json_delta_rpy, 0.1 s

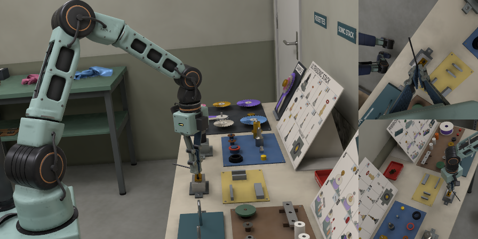R 466 162 78, 0 1 -100, 83 56 0, 3. Base. Camera 131 -1048 646, 23 92 -31, 96 -27 -10

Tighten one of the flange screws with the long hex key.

{"arm": {"position": {"x": 0.6, "y": 0.1, "z": 0.0}, "rotation": {"roll": -0.1, "pitch": -0.1, "yaw": -12.1}, "grip": 0.00}}
